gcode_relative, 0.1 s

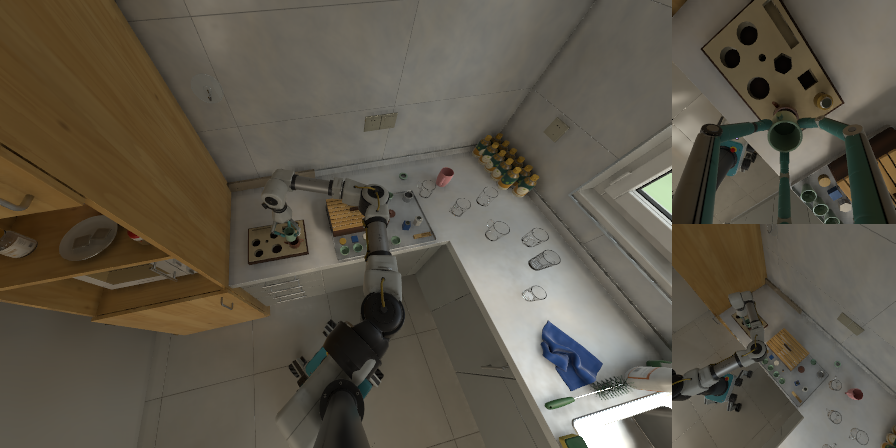R 564 -268 147, 0 0 -100, -19 -98 0, 44, tips 0 -26 199, 25 14 199, -25 15 199. Base. Head -46 59. Camera 50 -59 1075, 36 -37 -86, -72 -70 0

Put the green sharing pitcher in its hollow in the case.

G91 G1 X7.5 Y15.1 Z-6.3 A0.1 B0.0 C4.0 S29.1
